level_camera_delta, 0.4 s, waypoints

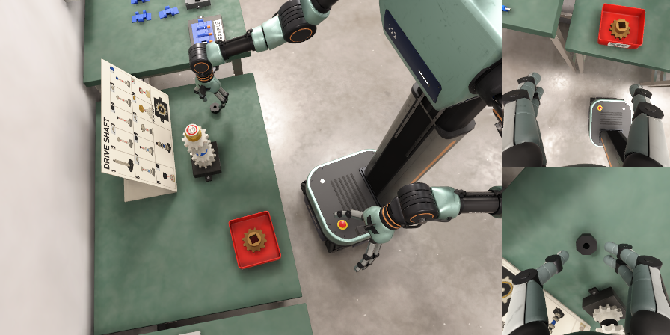R -222 1089 741, 0 100 0, 94 0 -35, 52, tips 0 -35 146, 12 34 147, -12 34 147. L 198 952 186, -47 87 -16, -32 0 95, 126, tips 0 75 145, 12 -74 147, -12 -74 147. Base. Camera 1155, -7 92 39, 100 7 0

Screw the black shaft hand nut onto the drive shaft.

R500530500500505501481t500508500i500493500m500492500 L500500500 B500500500
